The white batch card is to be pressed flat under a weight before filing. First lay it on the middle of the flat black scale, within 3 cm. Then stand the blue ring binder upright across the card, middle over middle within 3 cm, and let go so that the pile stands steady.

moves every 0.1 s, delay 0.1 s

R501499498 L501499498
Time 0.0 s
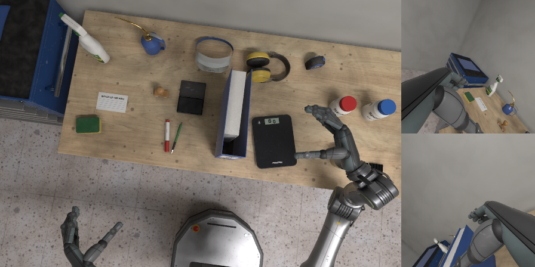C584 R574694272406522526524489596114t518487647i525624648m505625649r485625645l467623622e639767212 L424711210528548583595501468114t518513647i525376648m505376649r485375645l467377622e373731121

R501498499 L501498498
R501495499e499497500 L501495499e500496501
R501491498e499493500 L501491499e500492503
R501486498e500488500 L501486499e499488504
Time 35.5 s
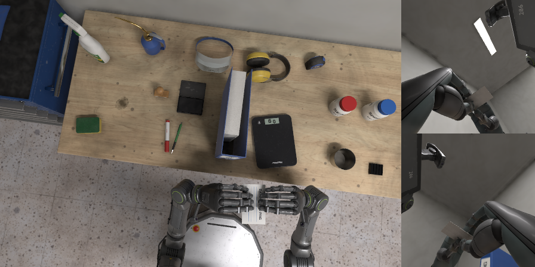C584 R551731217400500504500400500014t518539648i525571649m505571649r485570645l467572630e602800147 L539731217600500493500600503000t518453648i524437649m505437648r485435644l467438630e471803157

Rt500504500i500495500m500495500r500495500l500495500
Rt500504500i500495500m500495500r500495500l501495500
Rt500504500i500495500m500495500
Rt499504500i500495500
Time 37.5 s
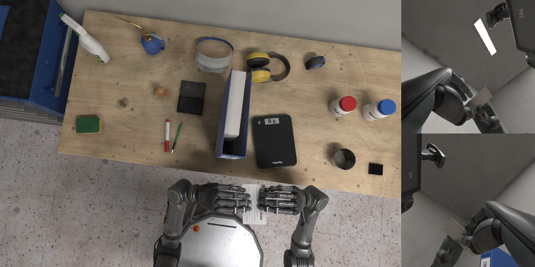C584 R551731217400500504500400500000t518547647i525564648m505562648r485559645l468561630e602800147 L535731217600500494500600503024t518465648i525424649m505423649r485423645l467421630e465802158

L478499500
L486499499
hold
hold
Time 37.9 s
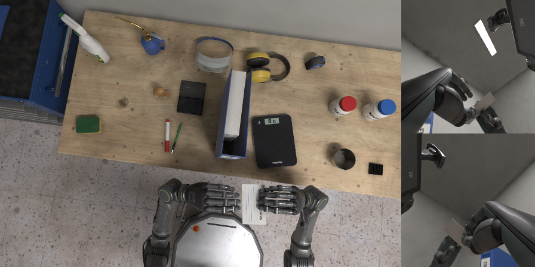C584 R551731217400500505500400500000t518547647i525564648m505562648r485559645l468561630e602800147 L527731218600500494500600503024t518465648i525424650m505423649r485423645l467421630e455802159

hold
hold
hold
R511498499500502499500
R523498501499505497500
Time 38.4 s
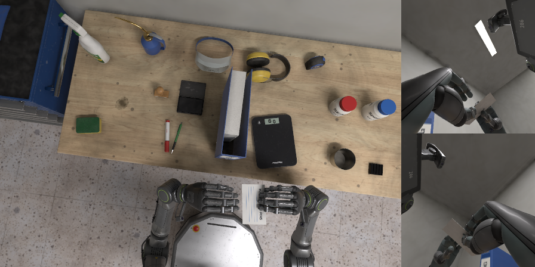C584 R551731217400500505500400500000t518547647i525564648m505562648r485559645l468561630e602800147 L527731217600500493500600503024t518465648i525424650m505423649r485423645l467421630e454802159

R536499505498509493500
R541501510496513490500
R536504516495516488500 L501499499
R528508521494518488500
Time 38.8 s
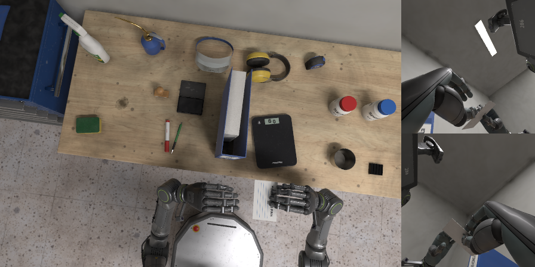C584 R562731220402509515491400503000t518547647i525564648m505562648r485559645l468561630e617799146 L527731217600500493500600503024t518465648i525424650m505423649r485423645l467421630e454802159

R519512525494520488500
R514515527494520488500
R511517529494520488500
R510518530494520488500t500508498i500494499r501498499
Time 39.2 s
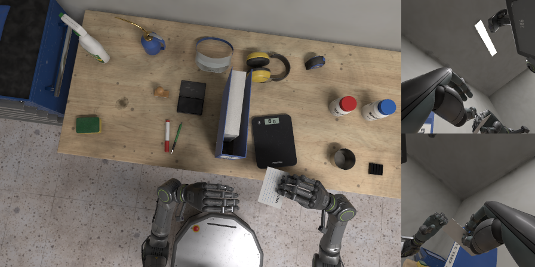C584 R569736229409525534479403513000t518547647i525564648m505562648r485559645l468561630e629796143 L527731217600500494500600503024t518465648i525424650m505423649r485423645l467421630e454802159

R509520531494520488500
R509521532495520488500
R509521533495520487500
R509521534495520487500
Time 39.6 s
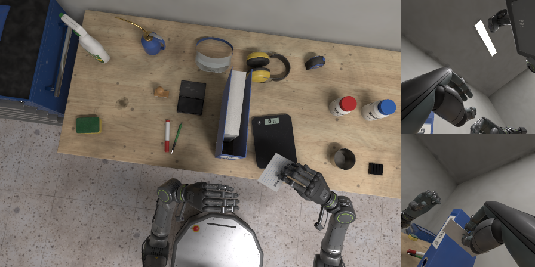C584 R573744241423539551470408526000t518546648i525564649m505562648r486558644l468561630e631796142 L527731218600500493500600503024t518465648i525424650m505423649r485423645l467421630e454802159

R509521535494521487500
R509522535494521487500
R509522535495521487500
R509522533495521487500
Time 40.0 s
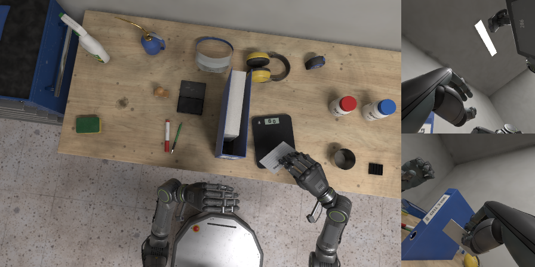C584 R577752253443553563464415539000t518546648i525564650m505562648r486558644l468561630e626797145 L527731218600500493500600503024t518465648i525424650m505423649r485423645l467421630e454802159

R507523531495521487500
R505523527494520488500
R502523522494518490500
R500522516495515492500
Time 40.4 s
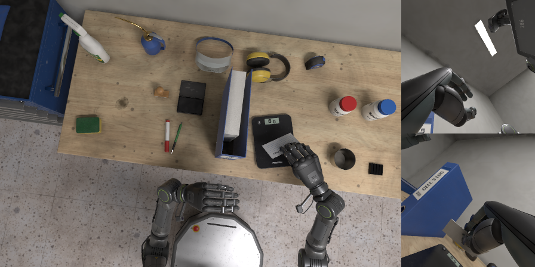C584 R581760264466563570464423552000t518547648i525564650m505562648r486558644l468561630e616798148 L527731218600500494500600503024t518465648i525424650m505423649r485423645l467421630e454802159

R498522511497510494500
R497523509498506496500
R497524507
R497523507
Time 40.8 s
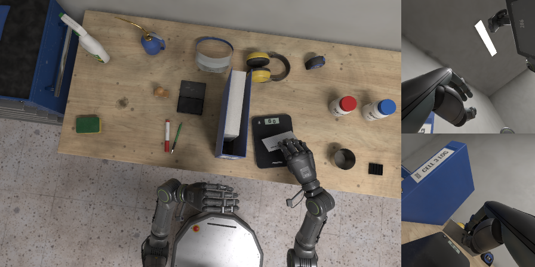C584 R581768269478568571465427559000t518547648i525564650m505562648r486558644l468561630e605799148 L527731217600500493500600503024t518465648i525424650m505423649r485423645l467421630e454802159

R497523506i499494497m500499500r500500499
R497520505500501500500t500507498i499495498
R499515503t500502499i500498499m500499500r500499500
R500509500t500499500i501500501m500500499r500500501
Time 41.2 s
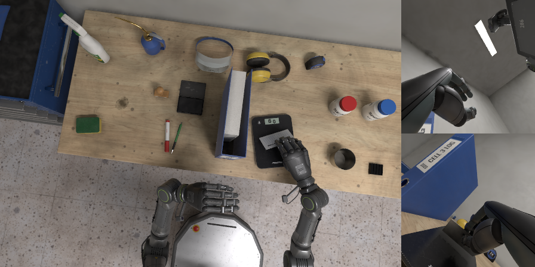C584 R580776271479568570465428559000t518547648i525564649m505562649r486559644l468561630e602800146 L527731218600500494500600503024t518465648i525424650m505423649r485423645l467421630e454802159

R500505497i501501500m500501499l500501500
R500505495t500499500i500501500r500501500l500502500
R500505494i500501500m500502501r500502500
R500505494t500497500i500503500m500504501r500504500l500504500
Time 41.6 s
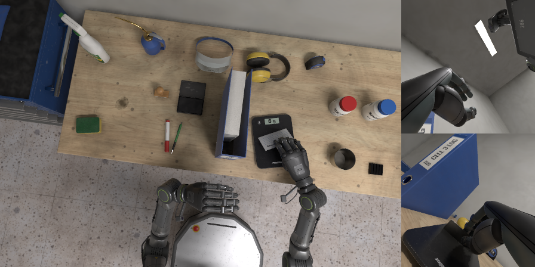C584 R580779270480568570465428560001t518544648i525565650m505563648r486559645l468562630e601801145 L527731218600500493500600503024t518465648i525424650m505423649r485423645l467421630e454802159

R500505495t500494500i500508500m500509501r500508500l501506500
R500504494t500492500i500509499m500510500r500514500l500513500
R502502488m500508500l500510500
R505498480t500497500r500508500l500508500
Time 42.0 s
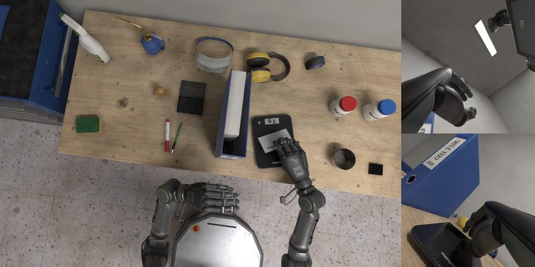C584 R580780269480568571465428560016t518538648i525573649m505572649r486570645l468572630e600801143 L527731218600500493500600503024t518465648i525424650m505423649r485423645l467421630e454802159

R507495475l500504500
R508490473
R508479474
R507467477
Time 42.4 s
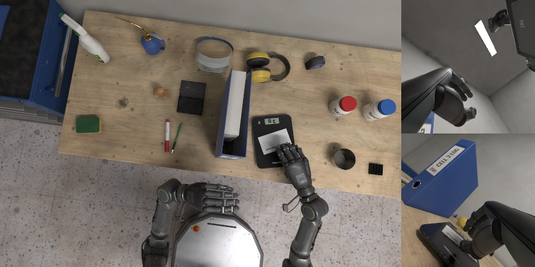C584 R582779261480568571465428560020t518536648i525575649m505575649r486575645l468578630e601803137 L527731217600500493500600503024t518465648i525424650m505423649r485423645l467421630e454802159

R506463481
R504465485
R503477490
hold
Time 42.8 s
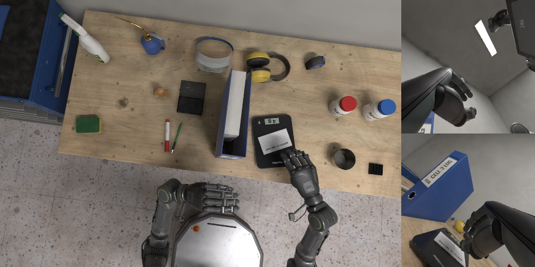C584 R584767255480568571465428560021t518536648i525575649m505575649r486575645l468578630e606803137 L527731218600500493500600503024t518465648i525424650m505423649r485423645l467421630e454802159

hold
R500498499
hold
hold
R496489502500498498500t500498500i500503500m500503500r500503500l500503500
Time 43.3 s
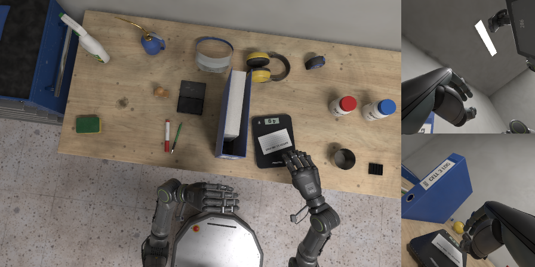C584 R584766254480568570465428560021t518536648i525575649m505575649r486575645l468578630e607802138 L527731218600500493500600503024t518465648i525424650m505423649r485423645l467421630e454802159

R491477506500496495500i500502500r500502500l500502500
R485462512499493492500t500495500i500505500m500505500r500505500l500505500
R482451516499490490500t500498500i500502500m500502500r500502500l500502500
R479443519499489488500t500496500i500504500m500504500r500504500l500505500
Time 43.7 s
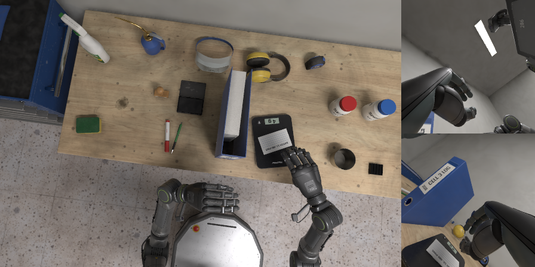C584 R581758257480569569458430558028t518533648i525578649m505579649r486579645l468581630e608800146 L527731217600500494500600503024t518465648i525424650m505423649r485423645l467421630e454802159

R478439519499488487500t500498500i500501500m500502500r500502500l500502500
R477437519499488487500t500495500i500505500m500505500r500505500l500505500
R477436518498488487500t500498500i499502500m500501500r500502500l500501500
R476436517498488487500t500496500i499505500m500504500r500504500l500504500
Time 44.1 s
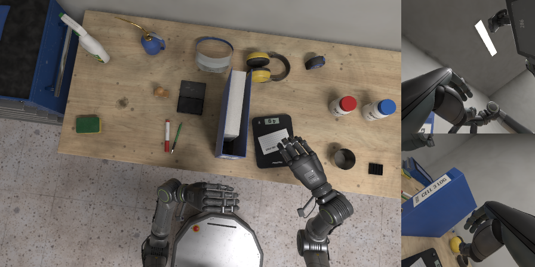C584 R574739264481573566441438552035t518529648i525582649m505583649r485583645l468586630e612787170 L527731218600500494500600503024t518465648i525424650m505423649r485423645l467421630e454802159

R475436517498489486500t500498500i500501500m500501500r500501500l500501500
R471438517498489486500t500495500i500505500m500505500r500505500l500505500
R468440518498488485500t500498500i500501500m500502500r500501500l500502500
R462444519497488485500t500495500i500504500m500505500r500504500l500505500
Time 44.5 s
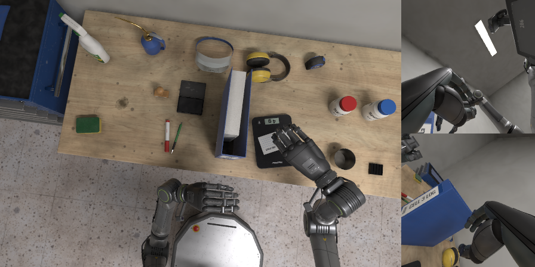C584 R565719270485578561426450545042t518526648i525586649m504586649r485587645l468589630e612766194 L527731218600500494500600503024t518465648i525424650m505423649r485423645l467421630e454802159

R458448520497488484500t500498500i500501500m500501500r500501500l500501500
R451456520497488483500t500495500i500505500m500504500r500505500l500504500
R447463520497487482500t500499500i500502500m500501500r500502500l500501500
R445475519496487482500t500496500i500505500m500505500r500505500l500505500
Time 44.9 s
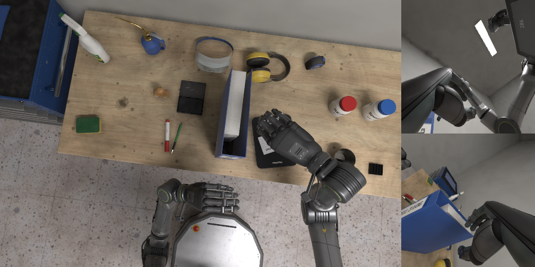C584 R551703277492582557412468535050t518522648i525590649m504589649r485590645l467592630e602743210 L527731218600500494500600503024t518465648i525424650m505423649r485423645l467421630e454802158

R446486518496487482500t500499500i500501500m500501500r500501500l500502500
R452500515496487483500t500495500i500504500m500504500r500504500l500504500
R461510512496488484500t500498500i500501500m500501500r500501500l500501500
R474515509497490487500t500495500i500504500m500504500r500504500l500504500
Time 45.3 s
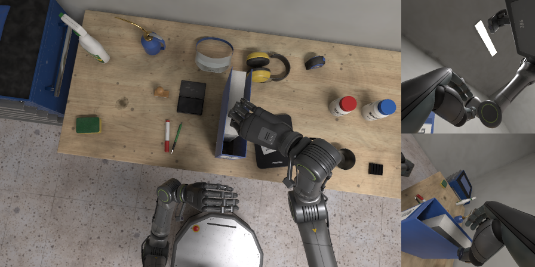C584 R534699283502586551403489522056t518519648i525593649m504593649r485594645l467596630e585725216 L526731218600500494500600503024t518465648i525424650m505423649r485423645l467421630e454802158

R486515506498493490500t500493500i500506500m500507500r500507500l500507500
R495511503499496495500t500490500i500510500m500510500r500510500l500508500
Rt500489500i500511500m500511500r500511500l500508499
Rt500489500i500511500m500511500r500511500l500508498
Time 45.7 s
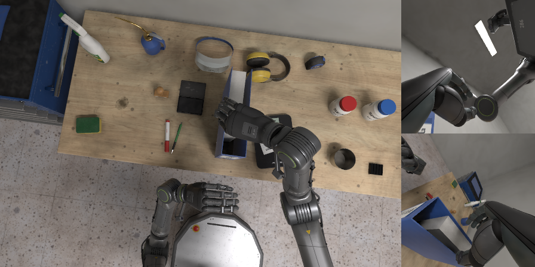C584 R529704285507587549401500514073t517510648i525601649m504601649r485602645l467605630e578720216 L526731218600500494500600503024t518465648i525424650m505423649r485423645l467421630e454802158

R501500498500500500500t500490500i500509500m500510500r500509500l500509497
Ri500506500
hold
R501503500
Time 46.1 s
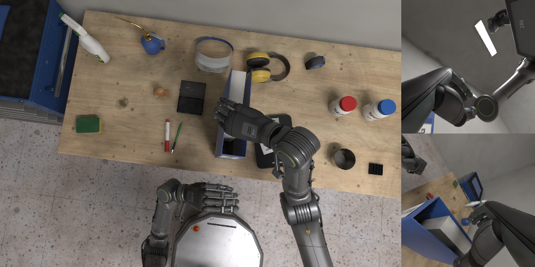C584 R529704285507587549401501514095t517499648i525612649m504613649r485613645l467614627e577721216 L526731218600500493500600503024t518465648i525424650m505423649r485423645l467421630e454802159

R502512502
R503520504
R503525505
R503527504
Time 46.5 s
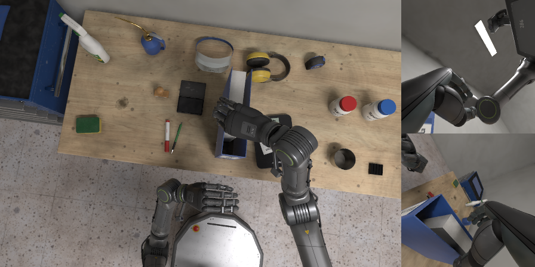C584 R529708287508587549401501514096t517498648i525612649m504613649r485613645l467614627e577723216 L526731218600500493500600503024t518465648i525424650m505423649r485423645l467421630e454802159

R502527504
R502526503
R502524503
R502520502
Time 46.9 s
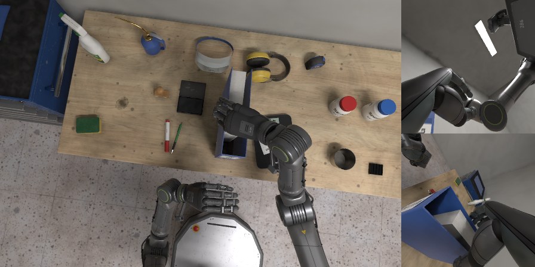C584 R530718288507587549401501514096t517498648i525612649m504613649r485613645l467614627e577730213 L526731218600500493500600503024t518465648i525424650m505423649r485423645l467421630e454802159

hold
R501505500
hold
Rt501504500i500496500m500497500r500498500
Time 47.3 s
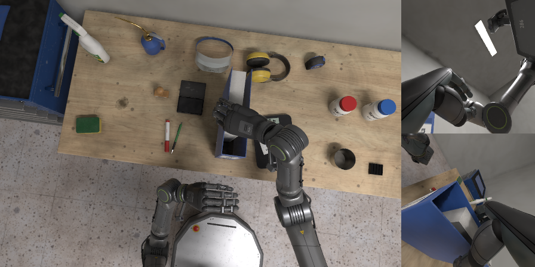C584 R530722289507587549401501514096t517498648i525612649m504613649r485613645l467614627e576733212 L526731218600500493500600503024t518465648i525424650m505423649r485423645l467421630e454802159

Rt501506500i500495500m500495500r500496500l500498501
Ri500494500r500496500
Rt500506500i500494500m500495500r500496500l500498501
Rt500506500i500494500m500495500r500496500l500496502
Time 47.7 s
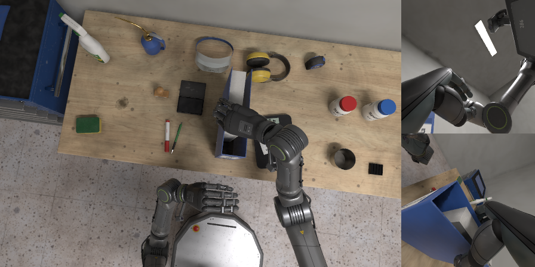C584 R530722289507587549401501514086t518504648i525607649m504608649r485609645l467613627e576734212 L526731218600500493500600503024t518465648i525424650m505423649r485423645l467421630e454802159

Ri500494500m500495500r500496500l500496502
Rt500505500i500494500m500495500r500496500
Rt500505500i500495500m500495500r500495500l500496501
Ri500499500m500495500r500495500l500495501
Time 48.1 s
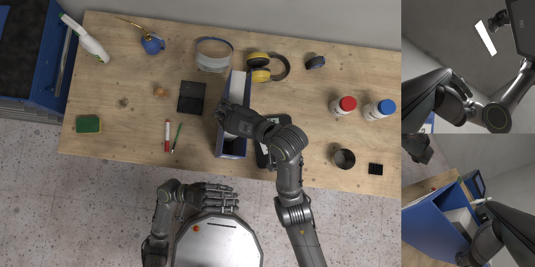C584 R530722289507587549401501514073t518510648i525600649m504602649r485604645l467607630e576734212 L526731218600500493500600503024t518465648i525424650m505423649r485423645l467421630e454802159

Rt500504500m500495500r500495500l500497500
Rt499500500i500499500m501500500r500495500l500499499
Rt500512500i500493500m500497500r500494500l499499498
Rt501526497i500486499m500494499r500497500l499498498
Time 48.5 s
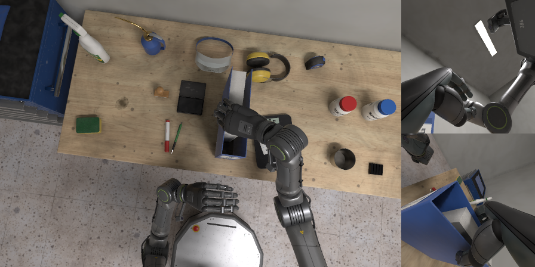C584 R530722289507587549401501514070t518512648i525600649m505600649r485599645l468599632e576734212 L526731218600500493500600503024t518465648i525424650m505423649r485423645l467421630e454802159

Rt502537493i499481498m500490498r500496499l499506498
Rr500495499l500502500
R501497498t503536493i499479498m500488498l500499500
R501492498l500499500
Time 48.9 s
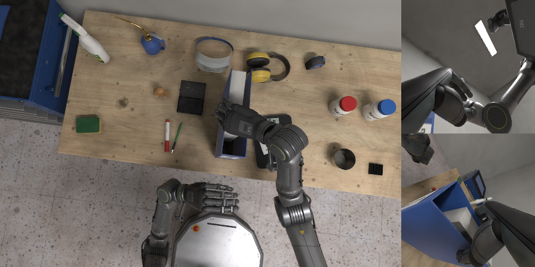C584 R530722289507587549401501514066t518515648i525599649m505599649r485599645l467602630e576733212 L526731218600500493500600503024t518465648i525424650m505423649r485423645l467421630e454802159

R501483498i500479497l500501500
R501474498l500499500
R500467497t500536492l500499500
R500466495
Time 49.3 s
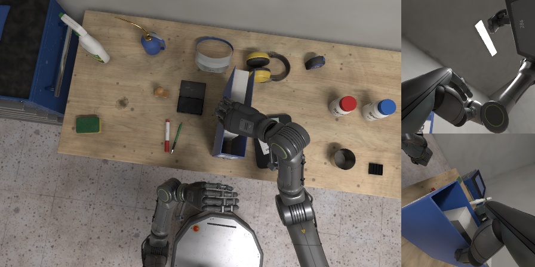C584 R530718290508587548401501514066t522514648i525598649m504598649r485597644l468600630e577731213 L526731218600500493500600503024t518465648i525424650m505423649r485423645l467421630e454802159

R501475495t497536492m501490498r500496500l499500500
R501485497
hold
hold
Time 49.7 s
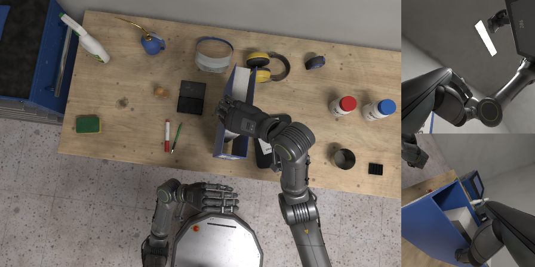C584 R530712289508587549401501514066t521514648i525598649m505598649r485598645l467599630e578725215 L526731218600500494500600503024t518465648i525424650m505423649r485423645l467421630e454802158

Rt496536492l501500500
hold
hold
R501495496
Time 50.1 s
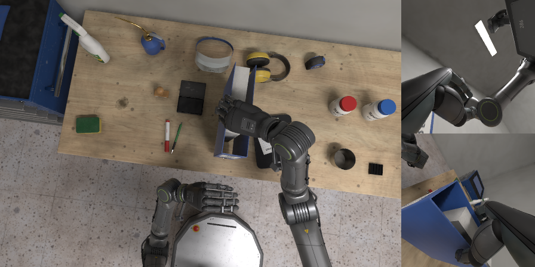C584 R530712289508587549401501514066t520514648i525598649m505598649r485598645l468599630e578725215 L526731218600500493500600503024t518465648i525424650m505423649r485423645l467421630e454802158

R502495495
hold
hold
R501495497
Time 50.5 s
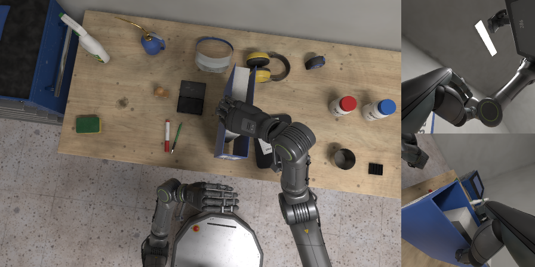C584 R530712289508587549401501514066t520514648i525598649m505598649r485598645l468599630e578725215 L526731218600500493500600503024t518465648i525424650m505423649r485423645l467421630e454802158

Rt496536492r501495499
hold
R501495497
R508493494500499500500
R518490490500498500500
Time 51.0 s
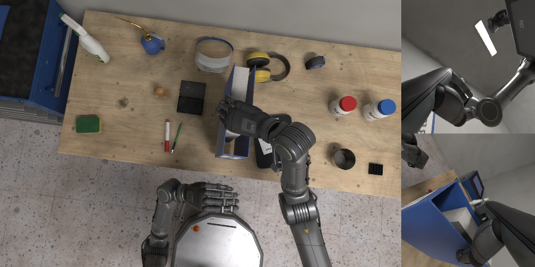C584 R530712289507587549401501514066t519514648i526598649m505599649r486598645l468599630e578725215 L526731218600500493500600503024t518465648i525424650m505423649r485423645l467421630e454802158

R533487486500497500500
R546486482501496500500
R554487479500495500500
R557490477500495500500
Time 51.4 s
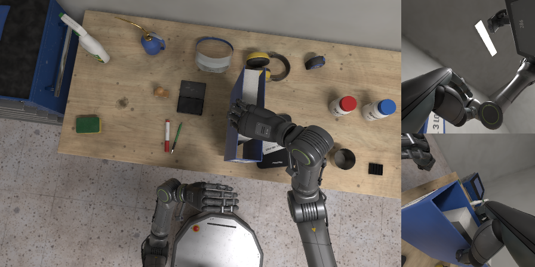C584 R541709285505587550401500510066t519514648i526598649m505599649r486598645l468599630e585726216 L526731218600500493500600503024t518465648i525424650m505423649r485423645l467421630e454802158

R558493477500495500500
R558495477500495500500
R557496478499494500500
R554496478499495500500
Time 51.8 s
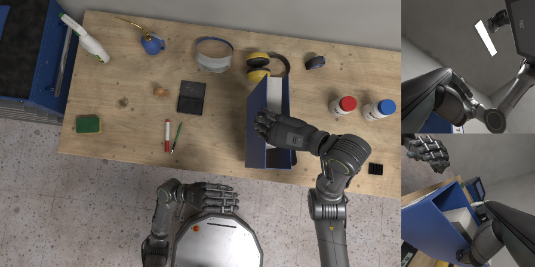C584 R559708279502586550400500504066t519514648i526598649m505599649r486599645l468599630e602728216 L526731218600500493500600503024t518465648i525424650m505423649r485423645l467421630e454802158

R550497480499495500500
R545498482500496500500
R535502486500497500500
R523507490500498500500
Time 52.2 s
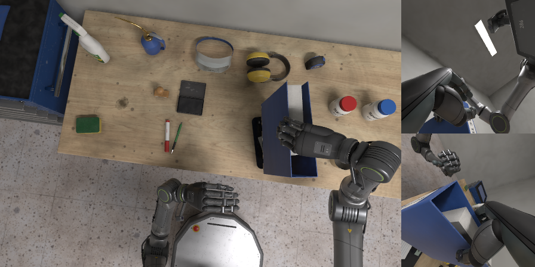C584 R576708273499586550400500498066t519514648i526598649m505599649r486599645l468599630e620730213 L527731218600500493500600503024t518465648i525424650m505423649r485423645l467421630e454802158

R511511494
R504512496
R501510497
R500508497
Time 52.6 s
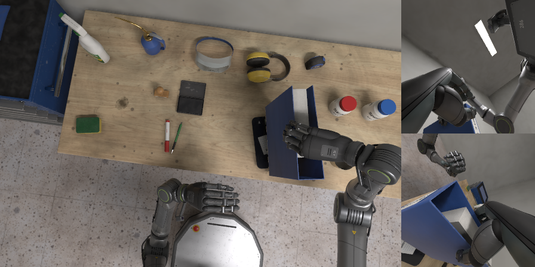C584 R580713272499587550400500497066t518514648i526598649m505599649r486599645l468599630e625733210 L527731218600500493500600503024t518465648i525424650m505423649r485423645l467421630e454802158

R500506497
R500506497
hold
R499500497
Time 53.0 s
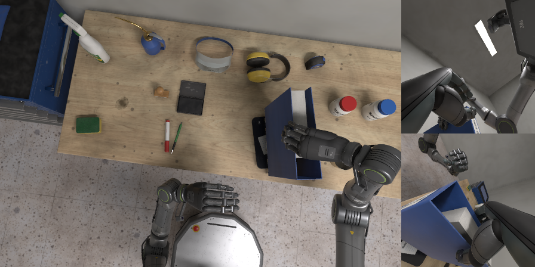C584 R580717272499587550400500497066t518514648i526598649m505599649r486599645l468599630e625736209 L527731218600500493500600503024t518465648i525424650m505423649r485423645l467421630e454802158

hold
hold
hold
R500500499t499532494i499482498m500490498r500496500
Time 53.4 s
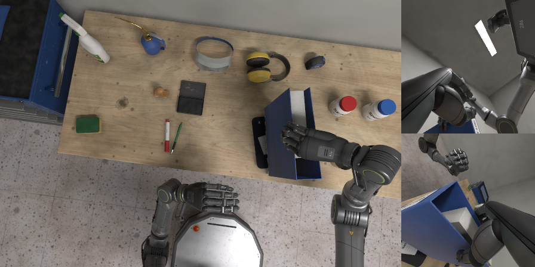C584 R580717271499587550400500497066t518514648i525598649m505599649r486599644l468599630e625737209 L527731218600500493500600503024t518465648i525424650m505423649r485423645l467421630e454802158

Rt499515498i500492499m500495499r500498500
Rt501500500i501500500m501500500r501500500
Rt500499500i500501500m500501500r500501500l500501500
hold
